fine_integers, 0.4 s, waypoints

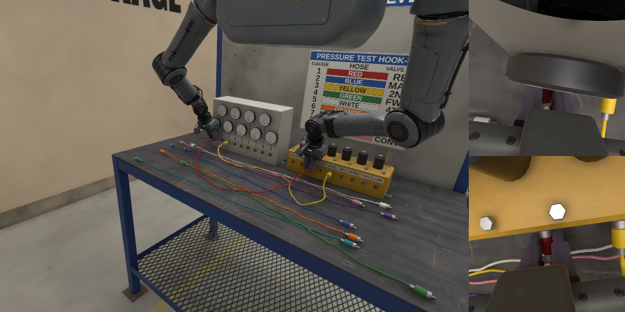R 407 93 58, 31 15 -94, 7 -99 -13, 16. L 377 632 58, 51 3 -86, 7 -100 0, 16. Base. Camera -564 -328 492, 70 61 -37, 67 -74 5
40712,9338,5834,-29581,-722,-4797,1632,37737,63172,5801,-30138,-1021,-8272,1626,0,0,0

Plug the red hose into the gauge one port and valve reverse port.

40965,9339,6027,-29476,-389,-5147,18,37979,63271,6088,-29959,-1042,-8666,17,69,22,-12
